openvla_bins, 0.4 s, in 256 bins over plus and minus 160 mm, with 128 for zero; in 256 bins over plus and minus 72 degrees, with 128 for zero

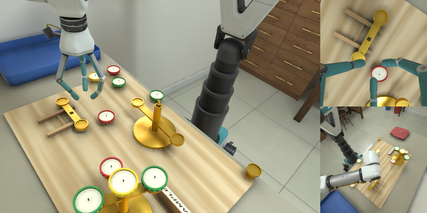R -222 -39 682, -10 73 67, 74 -39 54, 37, tips 0 -25 200, 21 12 200, -21 12 199. Base. Camera 572, 11 -73 -67

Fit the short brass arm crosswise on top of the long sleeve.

103 151 154 128 128 128 53 128 128 128 128 128 128 128 128 128 128 128 128
